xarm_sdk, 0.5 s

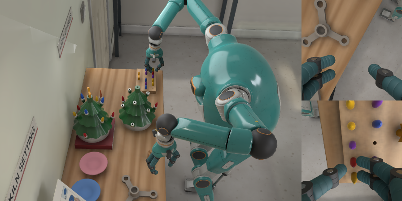R 363 -288 59, -1 0 -100, 100 0 -1, 13, tips 0 -16 146, 12 15 147, -12 14 146. L 329 452 200, 0 0 -100, -91 -42 0, 48, tips 0 33 146, 12 -32 147, -12 -32 147. Base. Camera 402 1207 1282, -2 -71 -70, -100 -2 4
right.set_servo_cartesian([362.6, -288.0, 59.0, -179.6, 0.2, 90.3])
right.set_gripper_position(90)
right.move_thumb(0.0, -15.9, 145.8)
right.move_index(11.5, 14.6, 146.6)
right.move_middle(-11.5, 14.4, 146.3)
left.set_servo_cartesian([328.5, 452.1, 200.1, 179.9, 0.0, -65.4])
left.set_gripper_position(321)
left.move_thumb(0.0, 32.9, 145.8)
left.move_index(11.5, -31.8, 146.7)
left.move_middle(-11.5, -31.7, 146.7)
base.move(0.0, 0.0, 0.0)

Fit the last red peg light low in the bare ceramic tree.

right.set_servo_cartesian([362.7, -287.5, 37.2, -179.6, 0.2, 90.3])
right.set_gripper_position(87)
right.move_thumb(0.0, -15.9, 145.9)
right.move_index(11.5, 15.4, 146.4)
right.move_middle(-11.5, 14.3, 146.3)
left.set_servo_cartesian([328.4, 451.8, 200.1, 179.9, 0.0, -65.4])
left.move_thumb(0.0, 33.1, 145.8)
left.move_index(11.5, -31.9, 146.6)
left.move_middle(-11.5, -31.8, 146.7)
